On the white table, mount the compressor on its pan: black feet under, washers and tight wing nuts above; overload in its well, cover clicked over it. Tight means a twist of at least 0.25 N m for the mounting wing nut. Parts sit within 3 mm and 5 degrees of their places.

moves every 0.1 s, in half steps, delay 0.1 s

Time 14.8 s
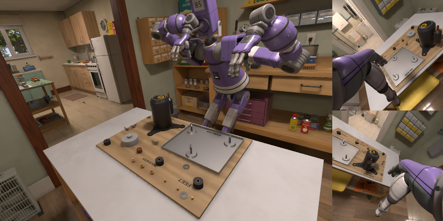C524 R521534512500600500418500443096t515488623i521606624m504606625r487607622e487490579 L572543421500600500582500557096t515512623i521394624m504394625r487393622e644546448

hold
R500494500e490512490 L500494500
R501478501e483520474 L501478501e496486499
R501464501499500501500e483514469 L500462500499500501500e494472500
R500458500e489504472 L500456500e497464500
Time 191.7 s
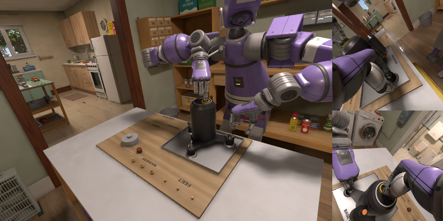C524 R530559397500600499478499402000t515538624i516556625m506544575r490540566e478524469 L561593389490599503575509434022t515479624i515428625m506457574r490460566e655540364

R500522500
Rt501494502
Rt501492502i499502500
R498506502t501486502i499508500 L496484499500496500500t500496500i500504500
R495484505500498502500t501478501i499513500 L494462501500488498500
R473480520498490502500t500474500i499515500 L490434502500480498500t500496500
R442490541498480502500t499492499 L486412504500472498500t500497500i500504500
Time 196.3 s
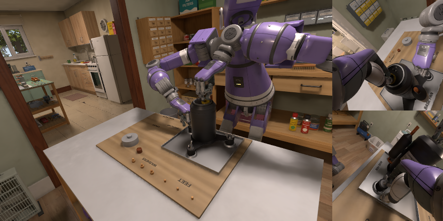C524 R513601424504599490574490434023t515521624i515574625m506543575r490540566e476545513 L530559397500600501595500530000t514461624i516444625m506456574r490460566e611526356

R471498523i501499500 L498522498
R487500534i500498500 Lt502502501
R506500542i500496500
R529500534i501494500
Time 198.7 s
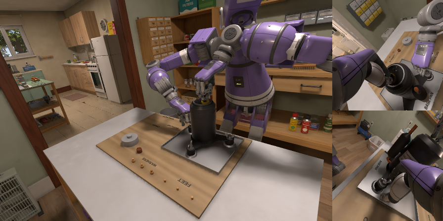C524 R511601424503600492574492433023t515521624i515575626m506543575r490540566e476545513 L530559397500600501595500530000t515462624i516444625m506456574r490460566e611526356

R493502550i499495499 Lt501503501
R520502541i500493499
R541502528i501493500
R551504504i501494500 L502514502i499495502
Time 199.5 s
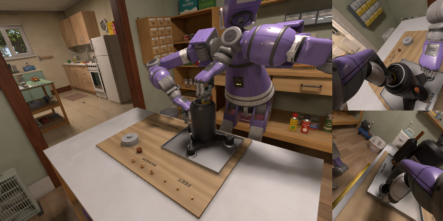C524 R517601428503600492574492433019t515521624i516566625m506543575r490540566e476544516 L530560396499600500595501531000t516459624i517448625m506456574r490460566e611527356

R451500485i499506501 Lt500508502i498490502
R453500513 Lt500509502i498489503
R465502536i499499500 Lt500510502i498488503
R489502548i499496499 Lt500511502i498486503
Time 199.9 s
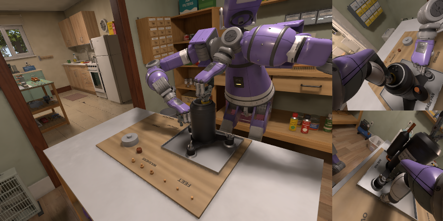C524 R510601424503600492574492433024t515521624i515577626m506543575r490540566e476545514 L530560396499600500595501530000t515459624i517449624m506456574r490460566e611527356

R515502546i500494499 Lt500512502i498485503
R539502530i501493499e504488524 Lt500512502i498484504
R550504509i501494500 Lt500513502i498482504
R546504483i501496500 Lt500502500i499494502r500500499
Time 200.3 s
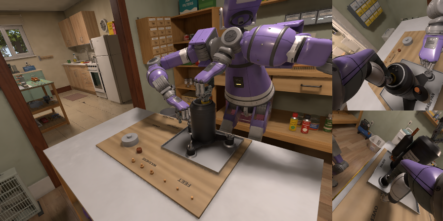C524 R511601432503600491573492432022t515521624i514573625m506543575r490540566e477542521 L530560396499600500595501531000t516460623i517449624m506456574r490460566e611527356

R528502461 Lt501493497i501503498m500500497r500500497
R501500455i500503500 Lt502485494i503512494
R476502463i500504501 Lt503476489i504521488m500500497r500500497
R467502481i499505501 L500518502t504470484i505527483m500500497r500500497
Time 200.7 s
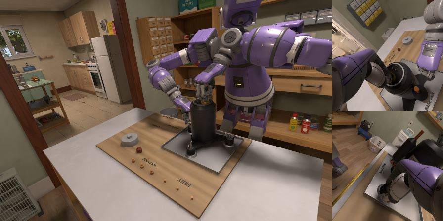C524 R517601426503600492574492433019t515521624i516568625m506543575r490540566e476545514 L530561396499600500595501531000t516458622i518449623m506456572r490460564e611528356

R469500495i499504501 L498520502t504469483i504529482m500500497
R480500499i499502500 L500522500t505470484i505528483m500500497r500500497
R490502500i499499499 Lt505472486i505526485m500500497
Lt505475488i505523487m500500497r500499497
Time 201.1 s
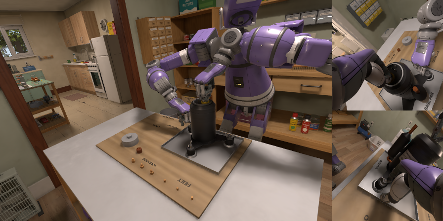C524 R512601424503600492574492433023t515521624i515576626m506543575r490540566e476545513 L530561397499600500595501530000t514457622i517450623m506456568r490460560e611528356

Ri500496499 Lt504479490i504520490m500500497
R496500501i500495499 Lt504483493i503516493m500500497r500499498
R494498501498500498500i500494499 Lt504484494i503514494r500499498
R490496502 Lt503485494i502513494m500499498
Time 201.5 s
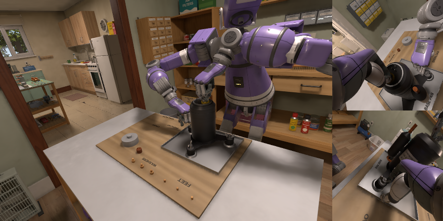C524 R511601424503600492574492433024t515521624i515576625m506543575r490540566e476545513 L530561397499600501595501530000t514457622i517450623m506456565r490459557e611528356

R488494502i500494500 L502524498t503488496i502510496r500499499
R488496504i500493500 Lt503490497i502508497
R489500506 Lr500499500
R489502508 Lt502491497i501508497
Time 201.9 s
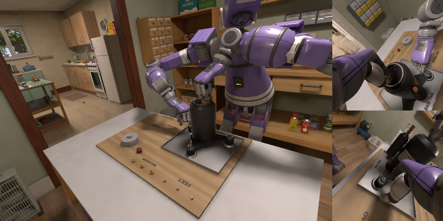C524 R510600424504599490574491433023t515521624i515575626m506543575r490540566e476544514 L530561397499600500595501530000t514458622i517449624m506455563r490458556e611528356

R489502510i501493499 L500524500t501492497i500507497
R492502511
R494502511 Lt502493498i501506498
R494502511 Lt503490497i502509497
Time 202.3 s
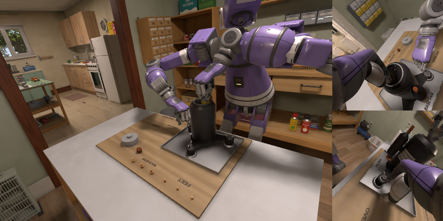C524 R508600426504599490574491433023t515521624i514574626m506543575r490540566e476544516 L530561397499600501595501530000t514458622i517449623m506455563r490457556e611528356

R496502513i501491498 Lt503487495i502511495
R498502514i501490498 Lt502488495
R500502514 Lt502490496i501509496
R500502514i502490498
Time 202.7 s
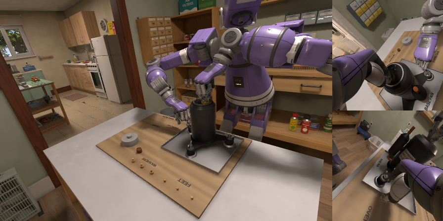C524 R508600428504599490574491433023t515521624i514575625m506543575r490540566e477543518 L530561397499600501595501530000t514458622i517449624m506455563r490457556e611528356

R497502496500500500500 Lt503485495i502513495
Ri503488498
R500500498 Li502512494
Li502513494
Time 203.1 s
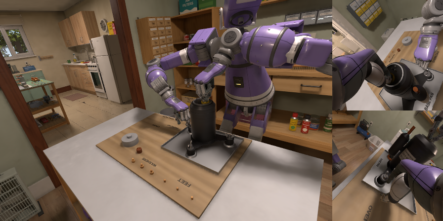C524 R508600428503599490573491433020t515521624i515569624m506543575r490540566e477543518 L530561397499600501595501530000t514458623i517450624m506455563r490457556e611528356

Ri501496500
Ri501497500
R501502504i501498500 Lt503490496i502509496
R504500512502498498500i500498500 Lt502492497i501507497
R509500517i500498500 Lt502493498i501505498
R511500519i501498500 Li501506498
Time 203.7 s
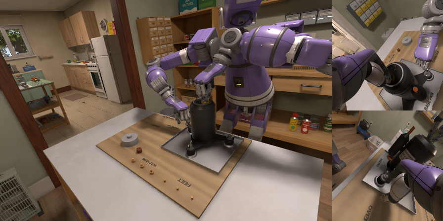C524 R508600428503599490573490433020t515521624i515570625m506543575r490540566e477543519 L530561397499600501595501530000t514458622i517449624m506455563r490457556e611528356

R513502516 Lt503490497i502509497
R517502516i502498500 L502522498
R516502514 Lt502491497i501507497
Lt501493498i500505498
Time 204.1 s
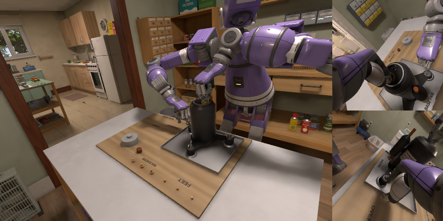C524 R509600430503599489573490432021t515521624i514571625m506543575r490540566e477542521 L530561397499600501595501530000t515458623i518450624m506455563r490457556e611528356

R514502512 Lt501495499i500503499
R514502512504494497500i503498500
Li500502499
Lt501497499
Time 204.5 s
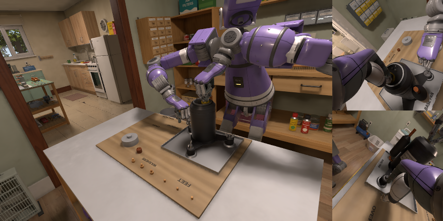C524 R509600431503599490573491432021t515521624i514572626m506543575r490540566e478542522 L530561397499600501595501530000t515458623i518450624m506455563r490457556e611528356

Li500501500m500500501r500500501
R511504506 Lt501496499i500502499
R504504499i504498499 Lt502492498i501506498
R499502494 Lt502490497i501507497
R497500490i503500500 Lt502489497i501509497m500500499r500500499
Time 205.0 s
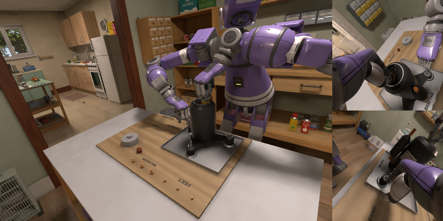C524 R509600430504599491573491432021t515521624i515571625m506543575r490540566e477543521 L530561397499600501595501530000t515458623i518450624m506455564r490457557e611528356

R498494488 Lt502491497i501507497
R498484490 Lt501493498i500506498
R499476492i501502500 Lt501496499i500503499
R499472496i498502500 Lt501497499i500502499
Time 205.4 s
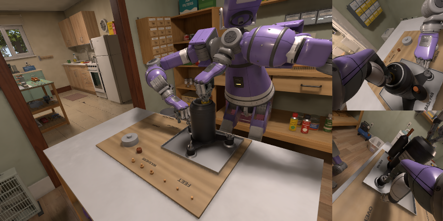C524 R508598428505599491574491433021t515521624i518571625m506543575r490540566e477543518 L530561397499600501595501530000t515457623i517449624m506455563r490457556e611528356

R500478498i497501500 Lt502499500i500501500m500500501r500500501
R498488498 Li499500500m500500502r500501502
Lt501497499i500503499
hold
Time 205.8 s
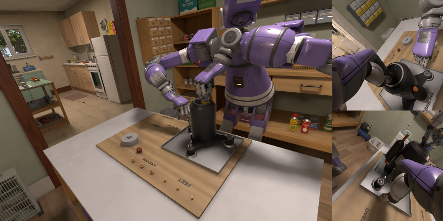C524 R508593428505599491574491434022t515521624i515572625m506543575r490540566e476542518 L530561397499600501595501530000t514458623i517449624m506455564r490457557e611528356

Lt502496499r500500499
Lt502494498i501505498m500500499
Lt502491497i501507497r500499499
R499502496 Li501508497m500500498r500499499
Lt502490497
R497502496
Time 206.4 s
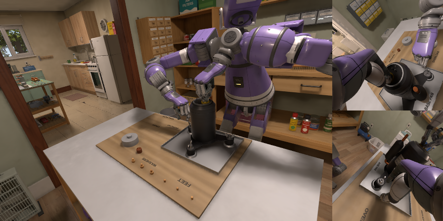C524 R508593428505599491574491434022t515521624i515572625m506543575r490540566e476542518 L530561397499600500595501530000t514458622i517449624m506455563r490457556e611528356

hold
Lt502492498i501507498
Lt502494498i501504498
R487496484502508500500 Lt502496499i501503499
R473488466504518499500 Lt501498500i500501500m500500501
R459480444508526499500e489494457 Lt501497500r500501501
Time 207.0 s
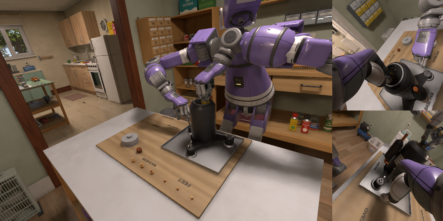C524 R507593427504600491573491432022t515521624i515572625m506543575r490540566e476542517 L530561397499600500595501530000t514458623i517449624m506455563r490457556e611528356

R453476428510530497500e487490441 Lt501496499i500503499
R464478408512522496500 Lt501498500i500501500m500500501
R484484397512512496500 Lt501500500i500499500m500500502r500500501
R510494393510496497500 Lt501501500m500501503r500500502
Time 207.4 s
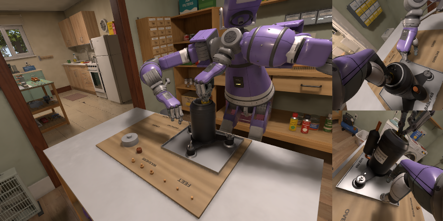C524 R499588413506600497559495420022t515521624i515572625m506543575r490540566e474541505 L530561397499600500595501530000t514458623i517449624m507455564r490458557e611528356

R531504398508482499500 Lt501502501i499498501m500501503r500501503
R544508404506474499500 Lt501500500i499500500m500501503r500501503
R547512412506472499500 Lt501495499i500504499m500500501r500501501
R535520436504480499500e530502417 Lt502494498i501505498m500499498r500499498
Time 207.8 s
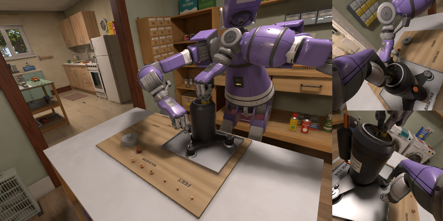C524 R505588391508600505567499426022t515521624i515572625m506543575r490540566e477543478 L530561397499600500595501530000t514458623i517450624m507456567r490459560e611528356

R519530465502488500500 Lm500500497
R504532487 Lt502495499i501504499m500500497r500499497
R499528496 Lm500500497r500499498
R500526498 Lm500499498
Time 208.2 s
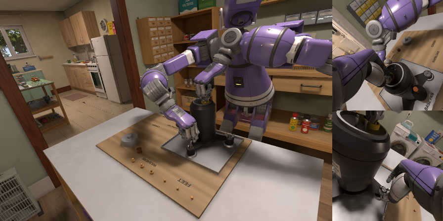C524 R510593383507599508574500433022t515521624i515572625m506543575r490540566e482545465 L530561397499600500595501530000t514458623i517450624m507456565r490458558e611528356

R500524498 Lt501496499i500502499
R498522498 Lt501498500i499500500
R498518498 Lt501500500i500499500m500500502r500501501
R498512498 Li499499500m500501503r500501503
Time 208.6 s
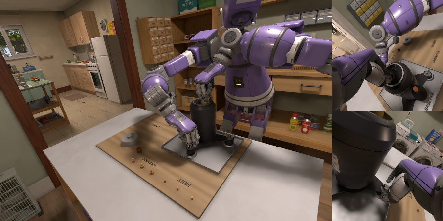C524 R510598382507599508574500433022t515521624i515572625m506543575r490540566e483547465 L530561397499600501595501530000t514458623i517449624m507455563r490457556e611528356

Lt501501501i499498501m500501504r500501503
Lt501498500i500501500r500501503
Lt502494498i501505498m500500501r500501500
Lt502496499i501504499m500499498r500499498
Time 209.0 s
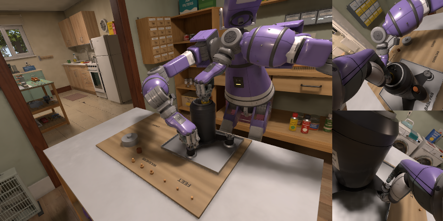C524 R510599382507599508574500433022t515521624i515572625m506543575r490540566e483548465 L530561397499600501595501530000t514458623i517449624m507456567r490458560e611528356

R489500494 Lt501497499i500502499m500500497r500499497
R478498489 Lt501496499i500503499m500500497
R469498493 Lm500500498
R462500500 Lt502495499i501504499
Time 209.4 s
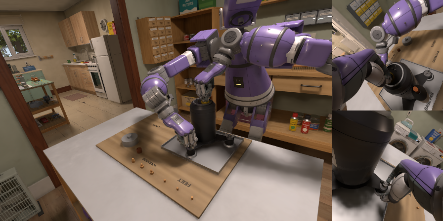C524 R507599381507599508574500433022t515521624i515572625m506543575r490540566e483548465 L530561397499600501595501530000t514458623i517449624m507456564r490458557e611528356

R464502518 Lt502494498i501505498r500499499
R471504535
R494504543i500495500 Lt501496499i500504499m500500499
R520502541i501493500e483496545 Lt501495499
